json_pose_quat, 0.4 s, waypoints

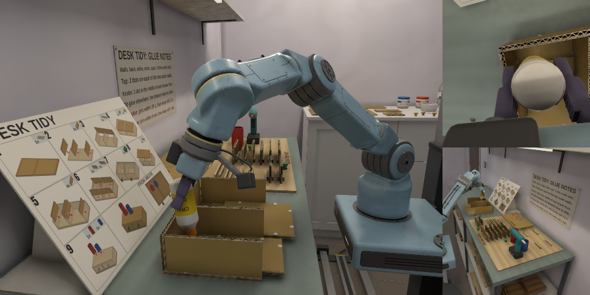R 544 515 983, 39 10 -92, 3 -99 -10, 37. Base. Camera 381 976 1205, 18 -95 -26, -98 -18 -3
{"arm": {"position": [0.544, 0.515, 0.983], "rotation": [0.051, -0.979, -0.004, -0.198], "gripper": 0.037}, "base": [0.000, 0.000, 0.000]}

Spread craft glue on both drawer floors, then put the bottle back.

{"arm": {"position": [0.542, 0.517, 0.975], "rotation": [0.054, -0.979, -0.003, -0.197], "gripper": 0.033}, "base": [0.000, 0.000, -0.001]}
